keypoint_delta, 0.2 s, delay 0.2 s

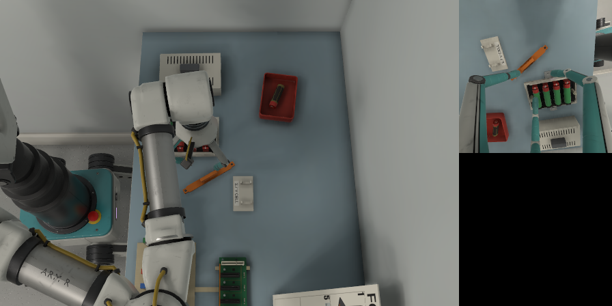R -66 1013 373, 0 100 0, -76 0 65, 77, tips 0 -45 199, 39 23 199, -39 22 199. Camera 1071, 0 94 35, 100 0 0

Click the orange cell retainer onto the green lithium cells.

R513507466474500483527500516t500500500i500500500m500500500
